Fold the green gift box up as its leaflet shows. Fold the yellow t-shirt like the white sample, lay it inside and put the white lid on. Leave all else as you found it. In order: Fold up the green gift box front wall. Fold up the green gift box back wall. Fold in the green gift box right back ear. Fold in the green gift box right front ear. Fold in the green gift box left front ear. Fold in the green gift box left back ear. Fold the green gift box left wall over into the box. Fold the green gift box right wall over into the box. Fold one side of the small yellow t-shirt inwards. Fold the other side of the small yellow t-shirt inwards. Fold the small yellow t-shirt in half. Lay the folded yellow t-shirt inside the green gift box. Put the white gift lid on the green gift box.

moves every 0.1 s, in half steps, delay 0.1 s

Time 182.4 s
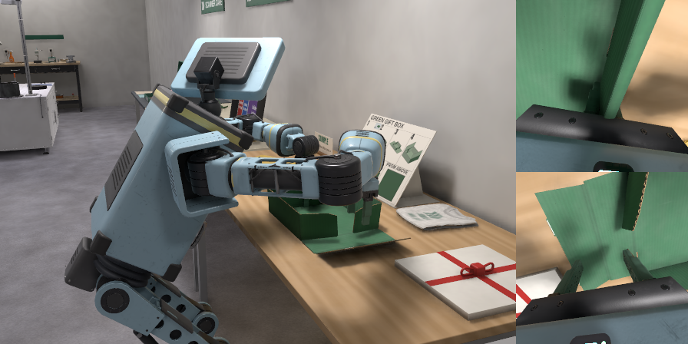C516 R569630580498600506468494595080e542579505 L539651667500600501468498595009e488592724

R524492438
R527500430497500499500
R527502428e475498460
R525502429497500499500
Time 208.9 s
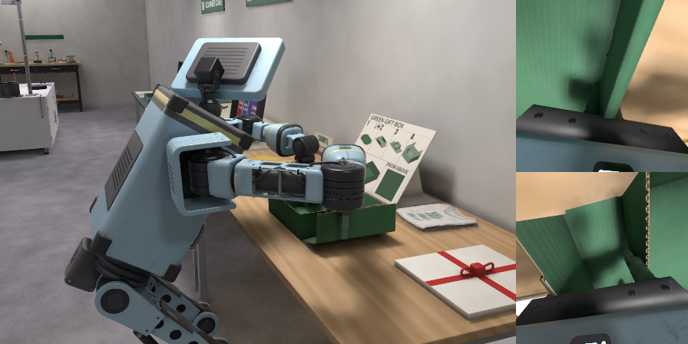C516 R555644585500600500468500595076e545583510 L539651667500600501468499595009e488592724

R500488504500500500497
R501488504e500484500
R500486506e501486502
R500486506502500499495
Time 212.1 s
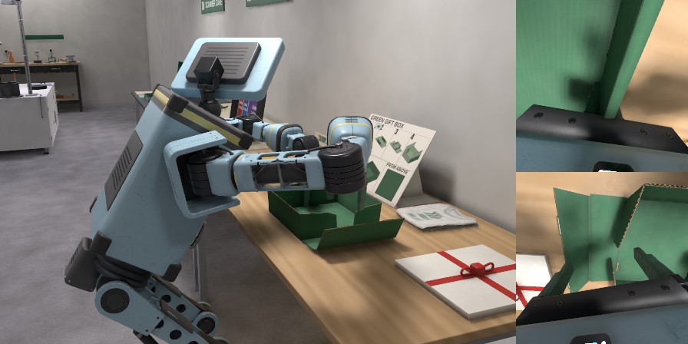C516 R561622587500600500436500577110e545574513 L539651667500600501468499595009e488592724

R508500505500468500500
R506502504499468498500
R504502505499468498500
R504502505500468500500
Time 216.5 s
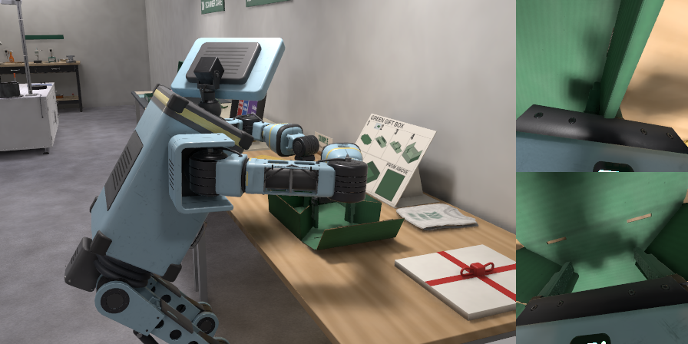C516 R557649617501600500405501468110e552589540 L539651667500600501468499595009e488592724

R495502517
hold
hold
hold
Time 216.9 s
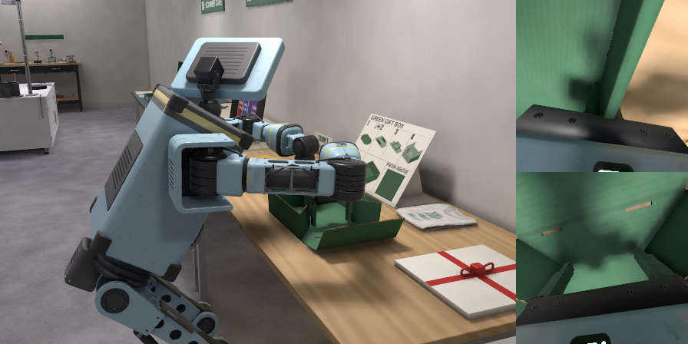C516 R556649619501600500405501468110e553589542 L539651667500600501468499595009e488592724

R499500503
R498500507
hold
R501502502
hold
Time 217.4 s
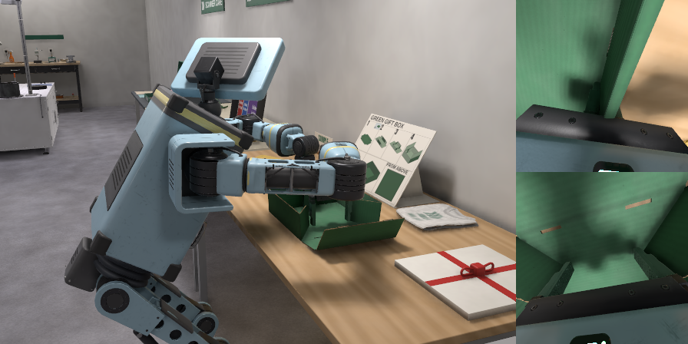C516 R555649620501600500405501468110e553589543 L539651667500600501468499595009e488592724

hold
hold
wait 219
R505500490
R509500479
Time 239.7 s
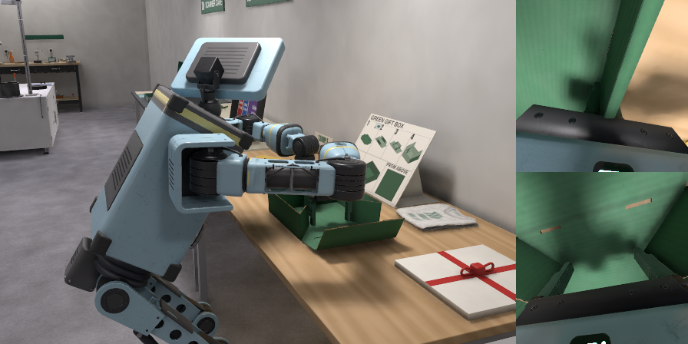C516 R555649619501600500405501468110e553590543 L539651667500600501468499595009e488592724

R513502467e499492468
R515502460
R516500458
R518500457
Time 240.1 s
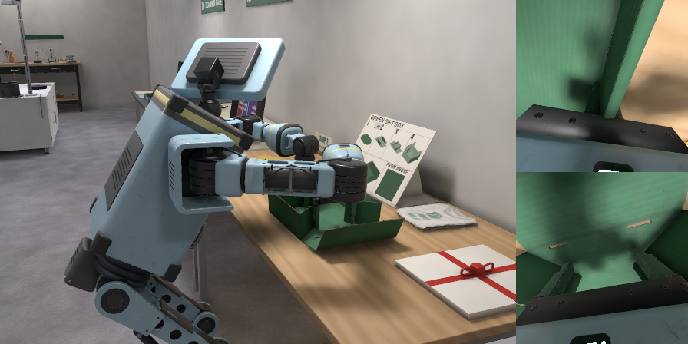C516 R558649612501600500405501468110e552589536 L539651667500600501468499595009e488592724

R518500457
R516500458
R514500458
R517498460
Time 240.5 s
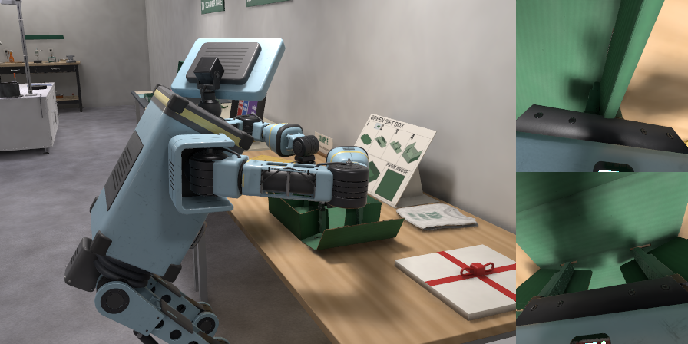C516 R561649602501600500405501468110e551589527 L539651667500600501468499595009e488592724

R517490464
R512482468
R510472475e493480475
R509464479e494476483
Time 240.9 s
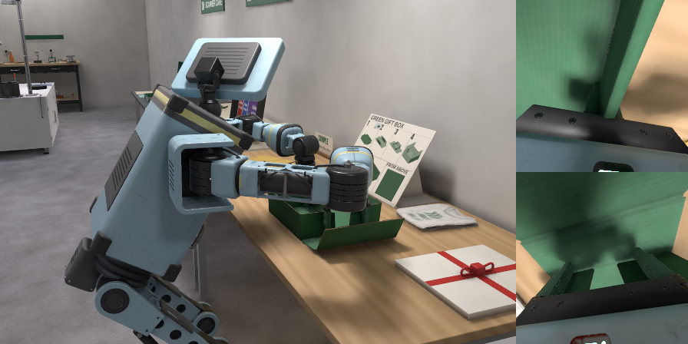C516 R564645594501600500405501468110e548586519 L539651667500600501468499595009e488592724

R508464482e495480487
R506470483
R504478488 L496520501
R505482492
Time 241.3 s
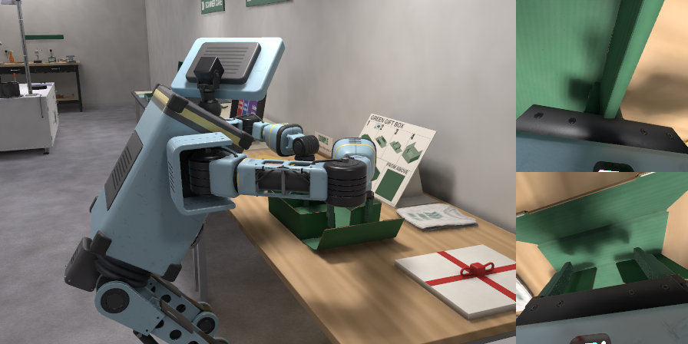C516 R565639591500600500405500468110e548584516 L539651667500600501468499595009e488592724

R504492494
L496518501
hold
hold
R502482495500506500500
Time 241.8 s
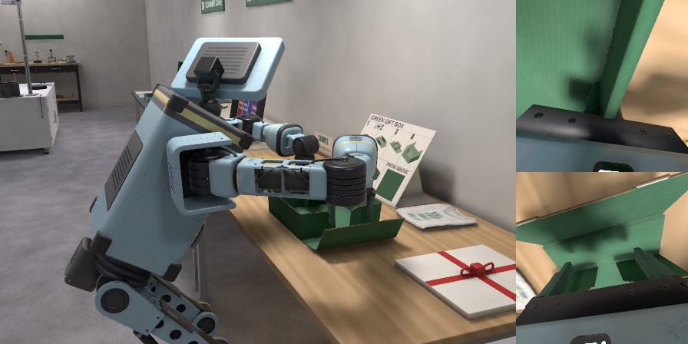C516 R566637590500600500405500468110e547583515 L539651667500600501468499595009e488592724

R506462487500512500500
R509454479500518500500
R512456474501524502500
R512472470501528502500
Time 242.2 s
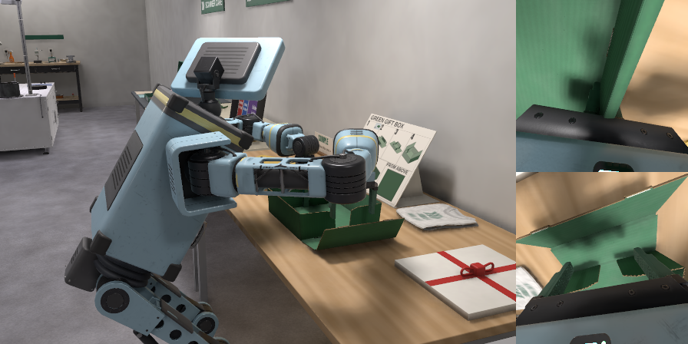C516 R567630587501600500403501476110e546580513 L539651667500600501468499595009e488592724

R512490470500532500500
R512500470500534500500
R512502470501534502500e490492478
R512504470501534502500e488496479
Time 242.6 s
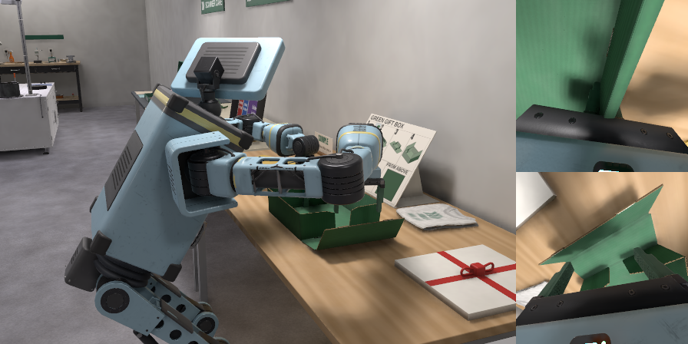C516 R569626581500600500400500500110e544579508 L539651667500600501468499595009e488592724

R510502471501534502500e487500477
R511502472501534502500
R513504472500532500500
R512504470500532500500 L496520501
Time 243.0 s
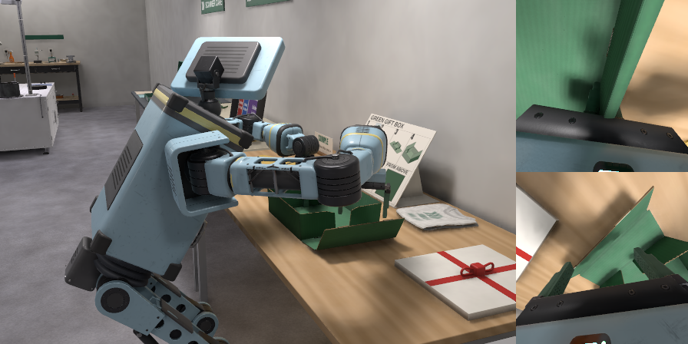C516 R571626574499600501403499526110e541578503 L539651667500600501468499595009e488591724

R512502470501534502500
R512502470501534502500
R512502470501534502500 L496518501
R510502471501534502500
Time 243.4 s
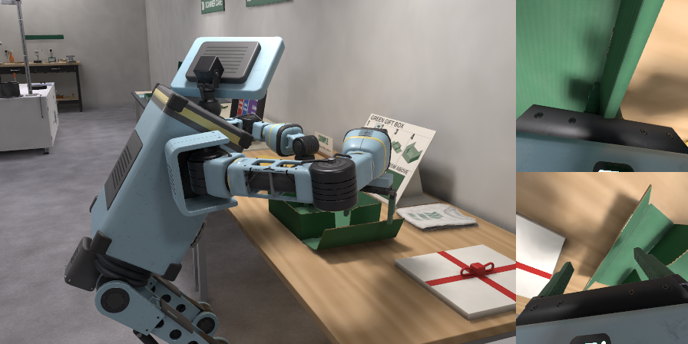C516 R574627567499600502415498553110e538579498 L539651667500600501468499595009e488591724

R511504472501534502500
R513502472500532500500
R512502470498532501500
R512502470501534502500
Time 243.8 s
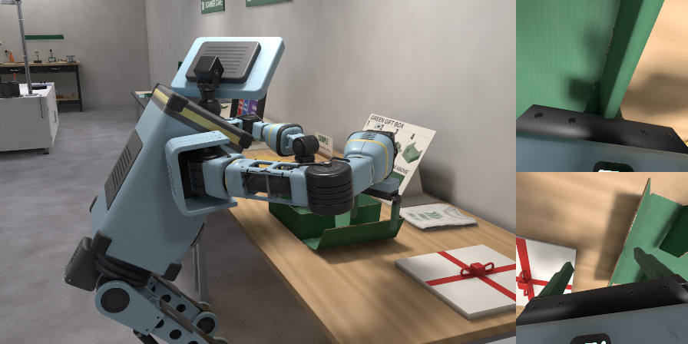C516 R575627561499600502429498570110e536580495 L539651667500600501468499595009e488591724

R512502470501534502500
R512502470500534500500
R511504472500534500500e488496485
R510510475501532502500
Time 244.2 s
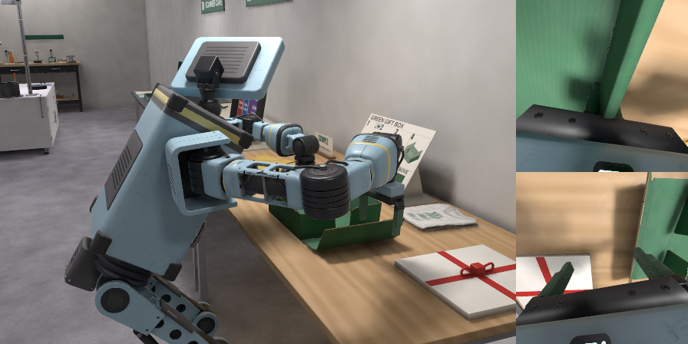C516 R578627554499600503450497587110e533581491 L539651667500600501468499595009e488591724

R509522479501528502500
R508546486500516500500
R504564494500506500500
R502570499
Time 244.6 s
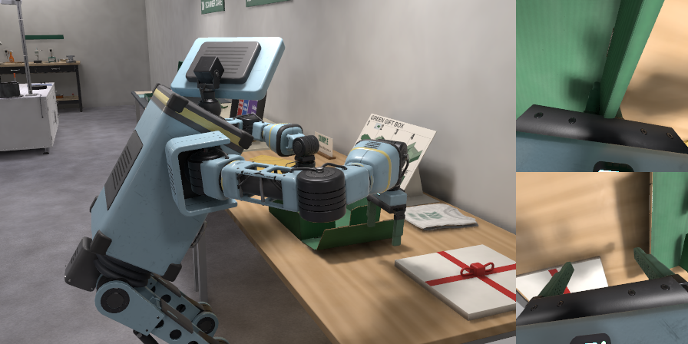C516 R579633550499600503468497595110e531582489 L539651667500600501468499595009e488592724

R501568502
R501554502
R501538502
R501520502
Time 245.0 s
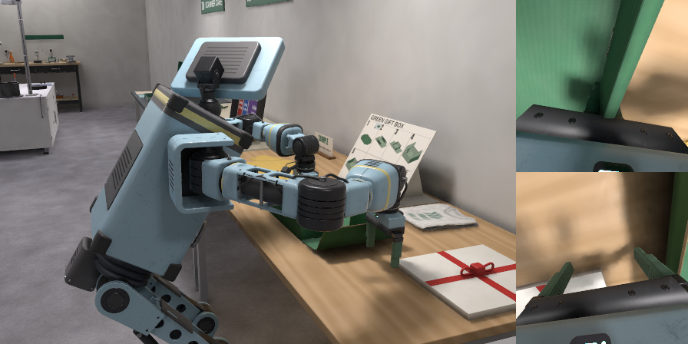C516 R579647550499600503469497595110e531587489 L539651667500600501468499595009e488592724

hold
R502502499
hold
R501500502
R497498510e503494503
R494496519e507492508
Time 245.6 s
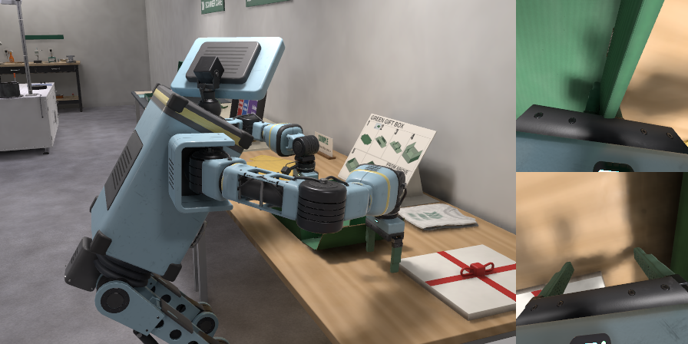C516 R579649550499600503469497595110e531587489 L539651667500600501468499595009e488592724

R494494524e511494513
R493492526
R491494527
R491494529
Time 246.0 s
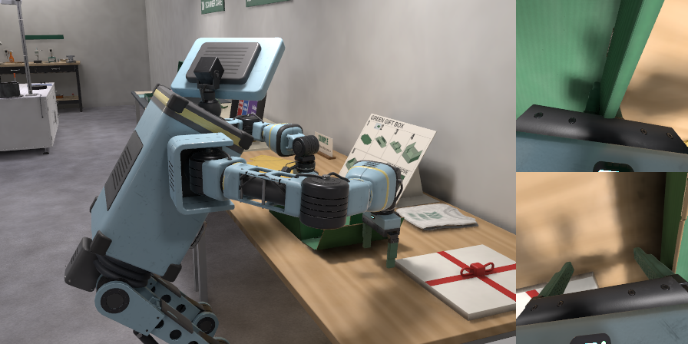C516 R577648555499600503469497595110e533586491 L539651667500600501468499595009e488592724

R493500528
R493502526
R492504524
R493504522
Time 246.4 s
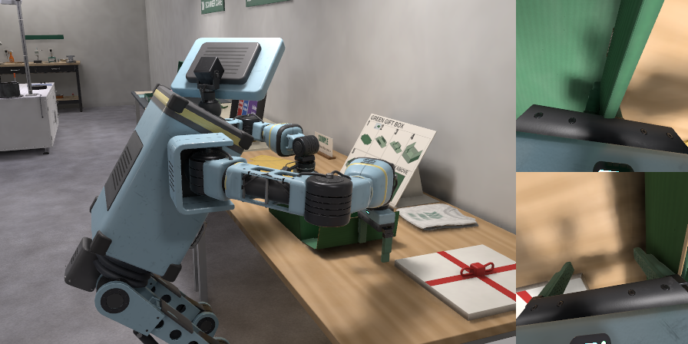C516 R576647561499600503469497595110e535586494 L539651667500600501468499595009e488592724

hold
R500502504
hold
hold
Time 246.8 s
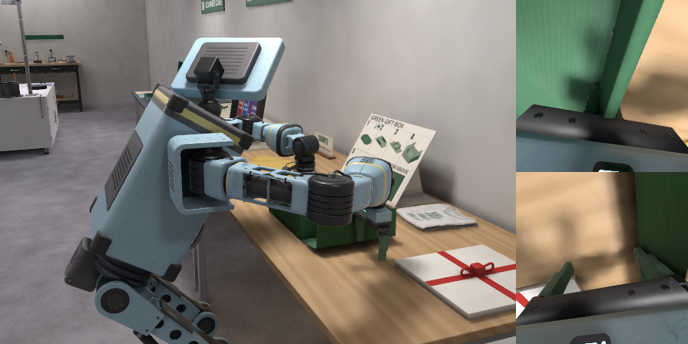C516 R575647563499600503469497595110e536586496 L539651667500600501468499595009e488592724

hold
R501498502
R501494502
R500490504
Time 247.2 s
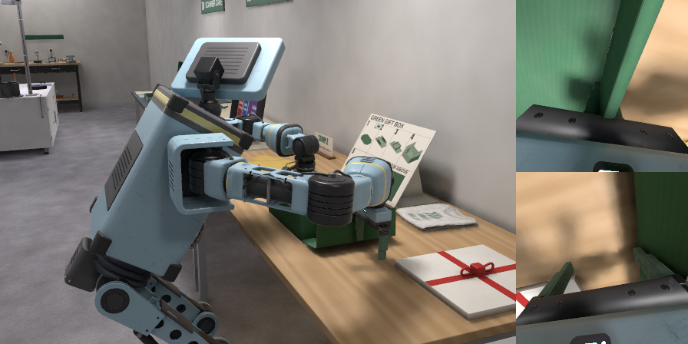C516 R575647564499600503469497595110e536586496 L539651667500600501468499595009e488592724

R500490504
R501490504
R501488502
R501488502
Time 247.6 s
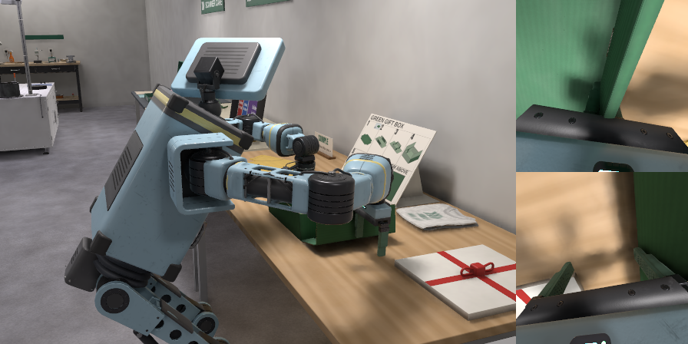C516 R574644564499600503468497595110e537586496 L539651667500600501468499595009e488592724

R500490504
R500490504
R501490504
R501490504
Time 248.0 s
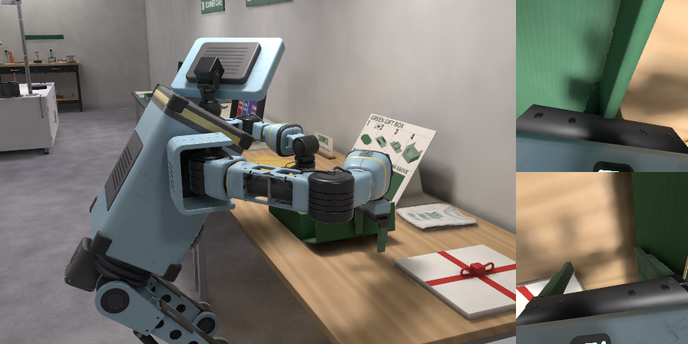C516 R574642565499600503468497595110e537585496 L539651667500600501468499595009e488592724

R500490504
R498490507
R500490506
R500490506
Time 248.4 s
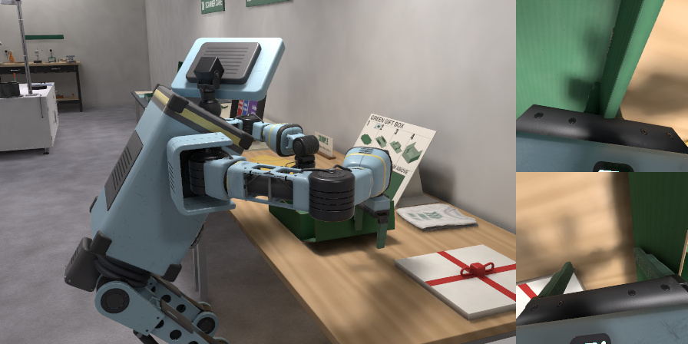C516 R574639566499600503468497595110e537584497 L539651667500600501468499595009e488592724

R500490506
R498492507
R498492507
R498490507
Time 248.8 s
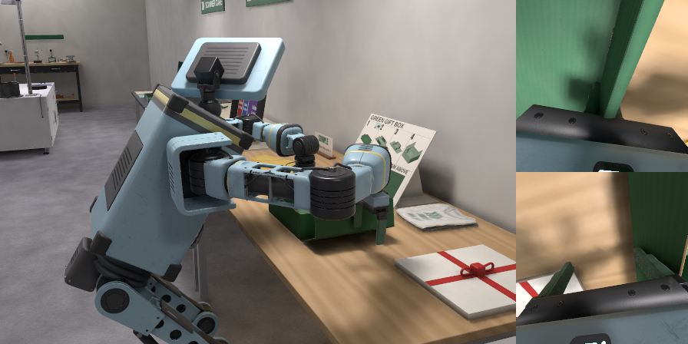C516 R573638567500600503468497595110e538583497 L539651667500600501468499595009e488592724

R498490507e501486502
R498492507e501486504
R499492509e505498507
R499494509e505502507 L496520501
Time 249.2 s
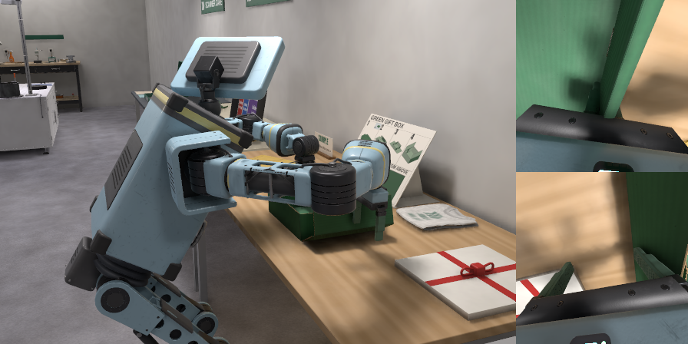C516 R573635568500600503469497595110e538581498 L539651667500600501468499595009e488591724

R498492507e505500507
R499490509e501492504 L496518501
R497492510
R497492510
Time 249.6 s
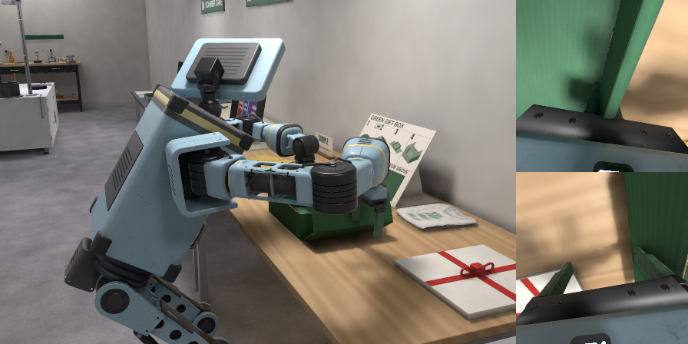C516 R572633570499600503468497595110e539581499 L539651667500600501468499595009e488592724

R498496507
R498494507 L496520501
R497492510
R497492510 L496518501
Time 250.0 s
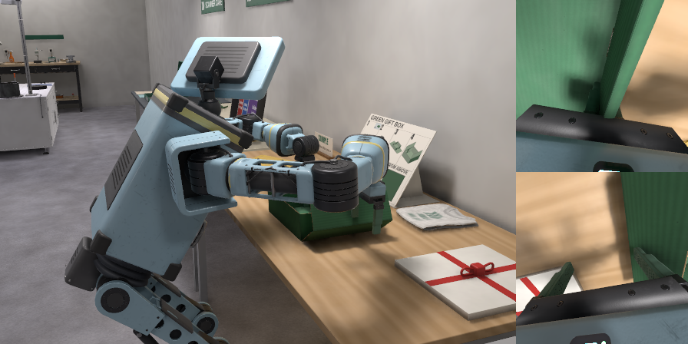C516 R572632571500600503469497595110e539580500 L539651667500600501468499595009e488591724

R497494510
R497494510
R498494511
R497494510
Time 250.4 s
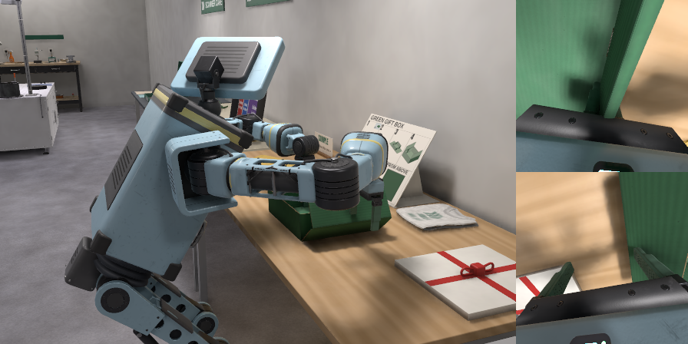C516 R571630573500600503469497595110e540579502 L539651667500600501468499595009e488591724

R499494509
R499494509
R498496507
R500498504
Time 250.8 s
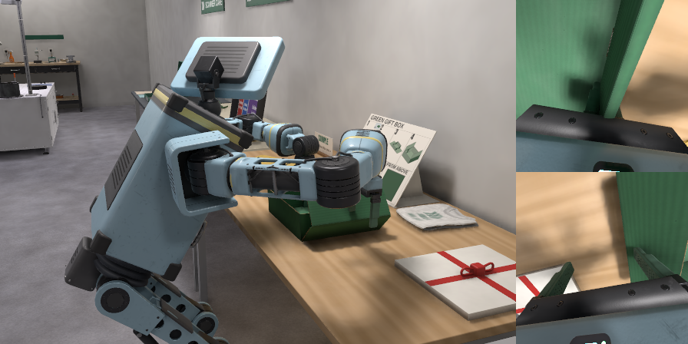C516 R571629575499600503469497595110e541579503 L539651667500600501468499595009e488591724

hold
hold
R501500504
R495492517
R489484534
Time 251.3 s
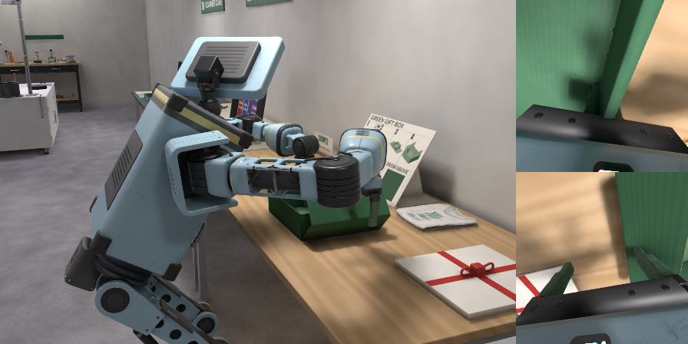C516 R570628576499600503469497595110e541579503 L539651667500600501468499595009e488591724

R486484543
R487486545
R485490546
R485494546
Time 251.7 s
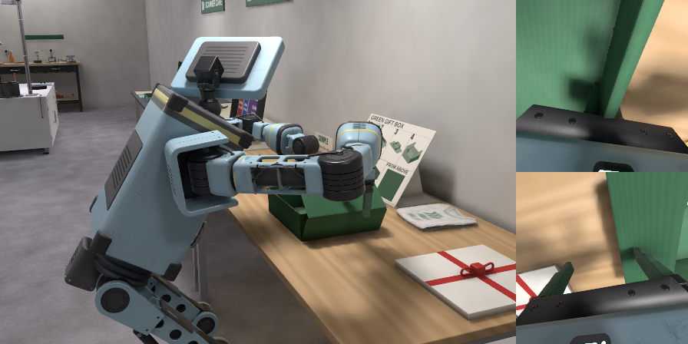C516 R567625585500600503469497595110e544577510 L539651667500600501468499595009e488591724

R484500549e515488539
R484506549
R485512546
R488516543
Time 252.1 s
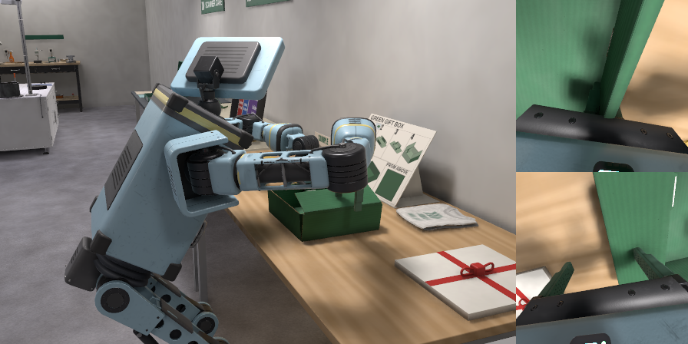C516 R563625596500600503469497595110e548575518 L539651667500600501468499595009e488592724

R490518536
R491518527
R494516519
R497514514
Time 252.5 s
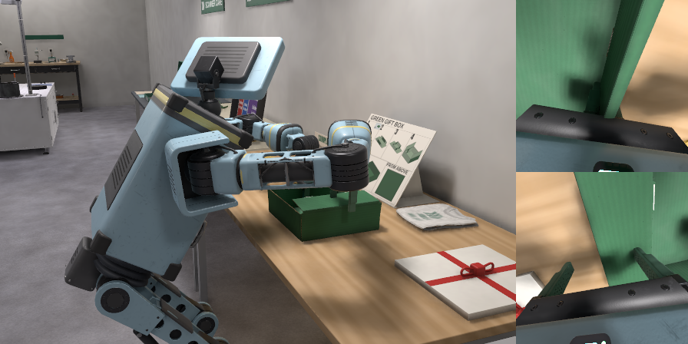C516 R561628603500600503469497595110e550577525 L539651667500600501468499595009e488592724

hold
R501504502
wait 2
R503504501498500501500
R501508504
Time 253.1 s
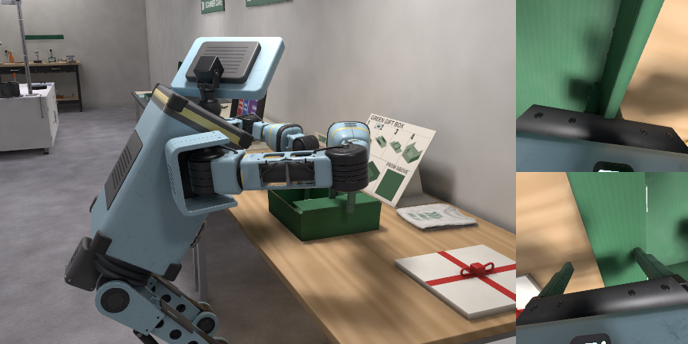C516 R561629604499600503469497595110e550578527 L539651667500600501468499595009e488592724

R501512504
R501514504
R501514502497500499500
R499514503497500499496
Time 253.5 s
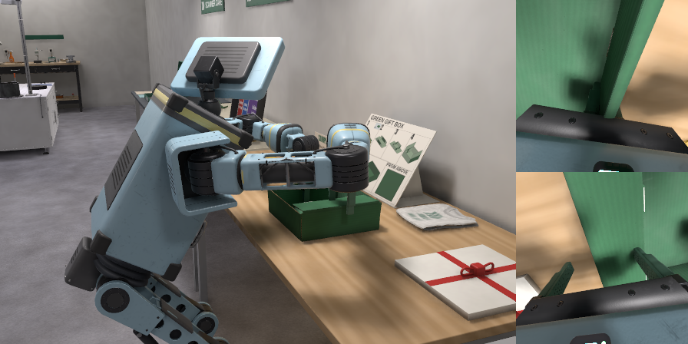C516 R561631605499600503469497595110e550578527 L539651667500600501468499595009e488592724

R500512504
R500512504
R501512504498500501492
R501514504
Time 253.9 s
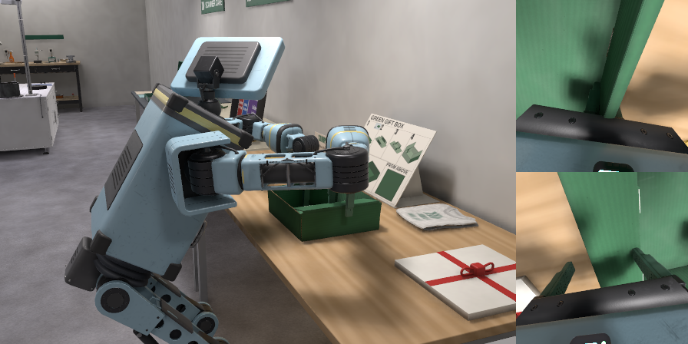C516 R560633606500600502469498595106e551579528 L539651667500600501468499595009e488592724

R500512504497500499500
R500512504497500499490
R500512504
R501514504
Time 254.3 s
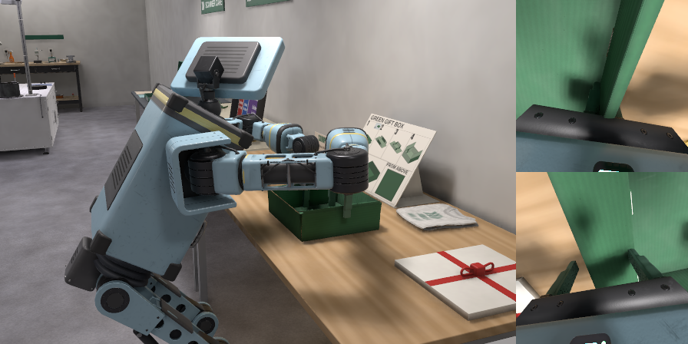C516 R560636607500600501469499595088e551580530 L539651667500600501468499595009e488592724

R501514504497500499489
R501514502
R501512502498500501490e501498502
R501514502
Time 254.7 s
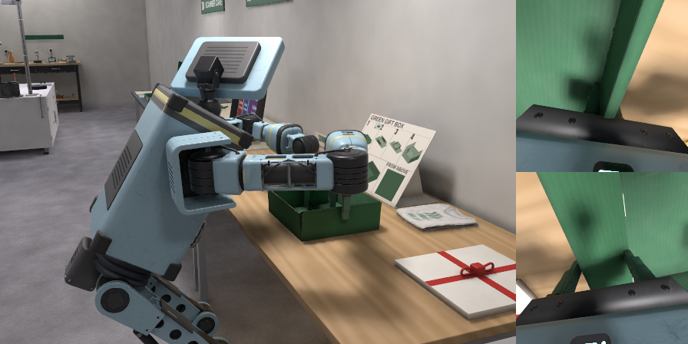C516 R560638608501600500469500595070e551581531 L539651667500600501468499595009e488592724

R501514502
R502514499500500500493
R503512497
R502512495500500500490
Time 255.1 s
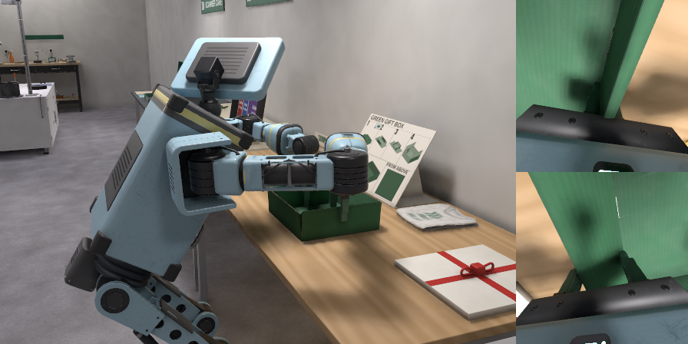C516 R560641608500600500468500595060e552582532 L539651667500600501468499595009e488592724

R502514495500500500490
R503514497500500500497
R503514497
R502512495498500501493
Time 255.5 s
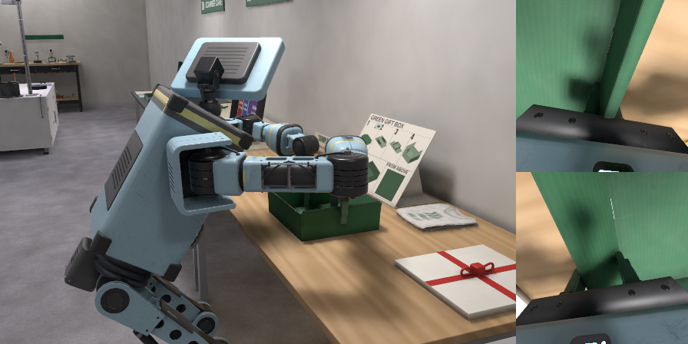C516 R560643607500600500468500595048e551583530 L539651667500600501468499595009e488592724

R504512492
R504514494500500500494
R504512494500500500497
R504510494500500500490
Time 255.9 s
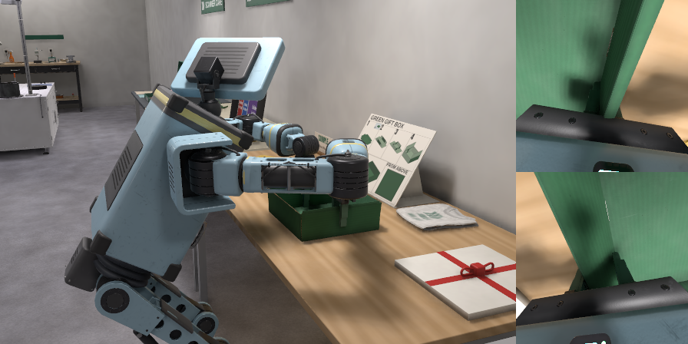C516 R560645606500600500468500595037e551584530 L539651667500600501468499595009e488592724

R504510492500500500494
R505510490
R504510494498502501497
hold
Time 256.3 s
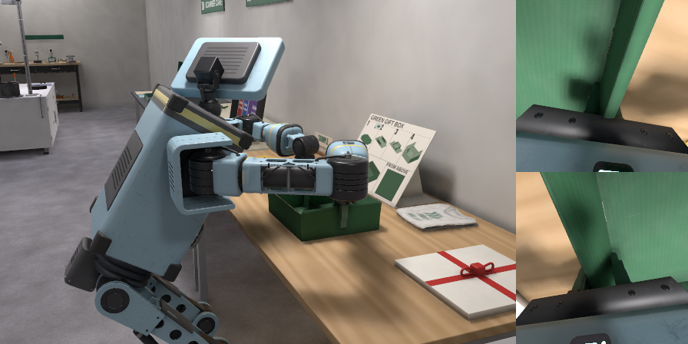C516 R560646605500600501468499595031e551585528 L539651666500600501468499595009e488592723

hold
hold
hold
hold
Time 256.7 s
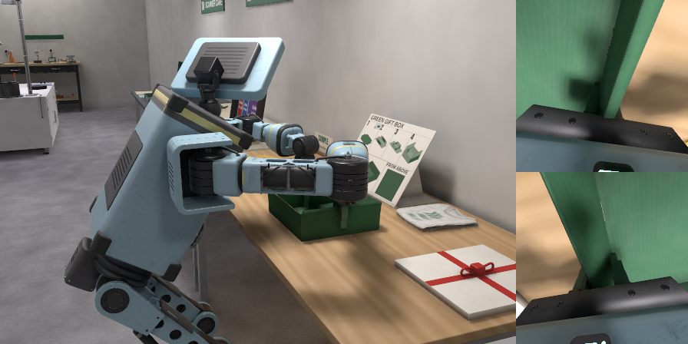C516 R560646605500600500468500595029e551585528 L539651666500600501468499595009e488592723

hold
R503504497498500501497
R504508494
R504512494497500499500
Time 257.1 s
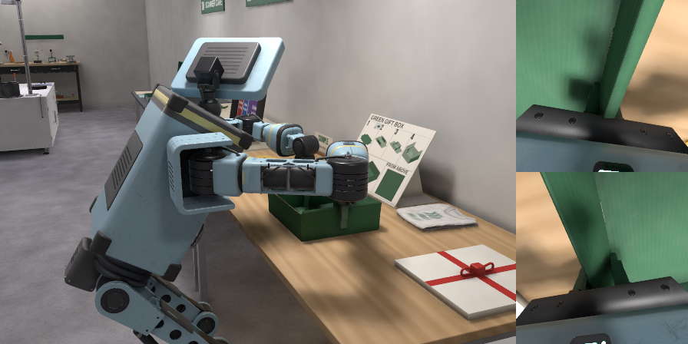C516 R561646605500600500468500595028e551585528 L539651666500600501468499595009e488592723

R505516492497502499497
R505518490496502500500
R505520490494500500497 L497520503
R507518489493500498500
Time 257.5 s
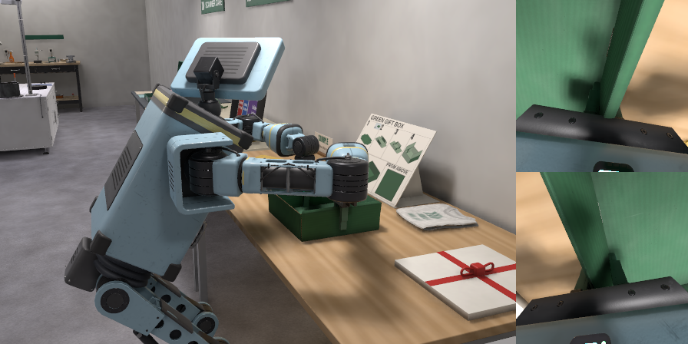C516 R561648604501600499468501595024e551586528 L539651666500600501468499595009e488592723

R507516489493502498497
R505514490
R505514490496500500497
R505512490496500500500
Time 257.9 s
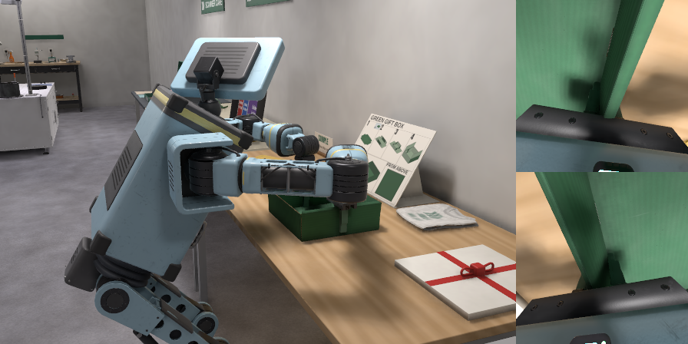C516 R561650603501600497468503595022e551586529 L539651666500600501468499595009e488592723

R505512492496502500497
R505510492496502500500
R504508494496500500497
R504508494
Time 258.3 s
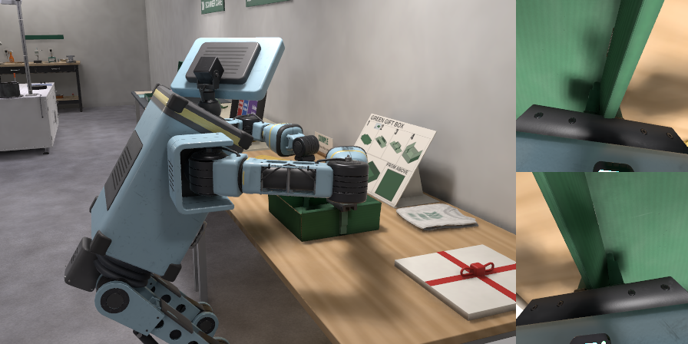C516 R561651603502600496468504595018e551587529 L539651666500600501468499595009e488592723

R504508494
R504508494497502499497
hold
hold
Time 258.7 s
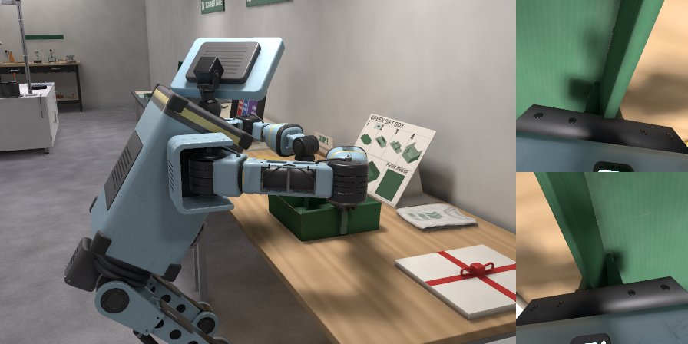C516 R561651603502600496468504595016e551587529 L539651666500600501468499595009e488592723

R505508496496500500497
hold
R503506497
hold
